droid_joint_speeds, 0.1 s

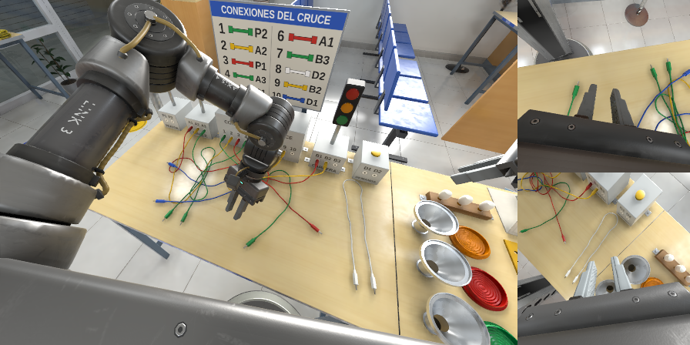R joints 143 71 -124 127 -69 18 -76, 441 -374 297, 30 30 -91, 71 -71 0, 26. L joints 106 1 -121 106 -72 37 151, 364 122 127, -43 32 -84, 59 81 0, 25. Torso joints 727. Base. Camera 125 12 617, 62 10 -78, 16 -99 0

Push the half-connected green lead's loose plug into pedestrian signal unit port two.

[0.00, 0.00, 0.00, 0.00, 0.00, 0.00, 0.00, 0.76, -0.05, 0.08, 0.10, 0.08, 0.04, -0.02, 0.32, 0.78, 0.000, 0.000, 0.000, 0.00]
